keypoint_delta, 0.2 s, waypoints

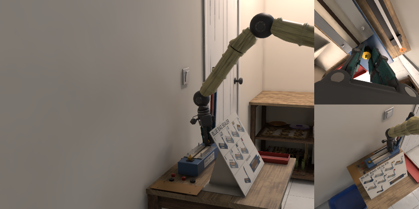R 253 597 1987, 14 99 2, -16 0 99, 23. Base. Camera 691, -1 19 98, 100 3 0

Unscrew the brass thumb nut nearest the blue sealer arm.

R501498500499500510501500492 B500500500
